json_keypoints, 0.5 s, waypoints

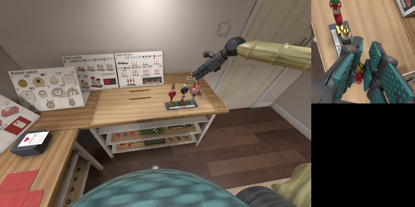R 731 -349 269, 30 49 -82, 85 -53 -1, 13. Base. Head -7 45. Camera 131 -11 651, 70 -9 -71, -12 -99 0
{"arm": {"points": [695.5, -408.5, 367.5, 716.9, -340.8, 269.4, 744.9, -358.1, 269.0]}, "base": [0.0, 0.0, 0.000], "head": [-0.123, 0.786]}

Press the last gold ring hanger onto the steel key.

{"arm": {"points": [695.9, -406.0, 364.9, 723.2, -341.9, 266.7, 740.2, -352.4, 266.6]}}
